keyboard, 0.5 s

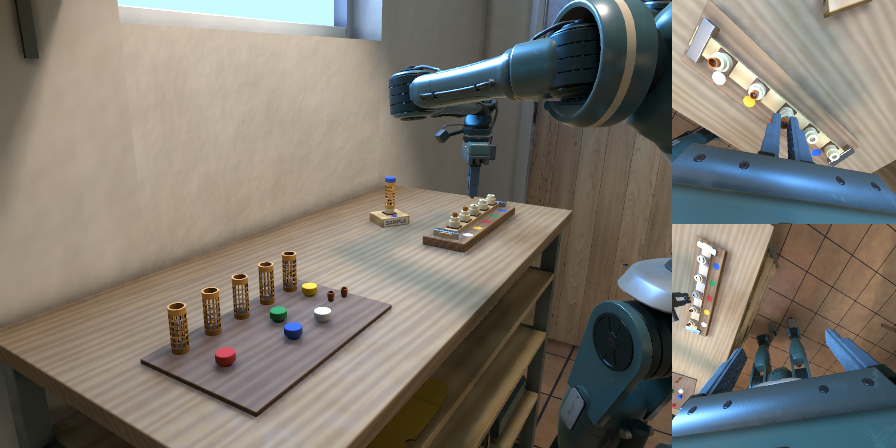R 661 16 1158, 0 100 0, 100 0 9, 110. L 330 293 1237, 0 100 0, 10 0 100, 11. Base. Camera 392, 0 29 96, 100 0 0

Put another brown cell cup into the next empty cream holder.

L> d5 f12 w4 x1
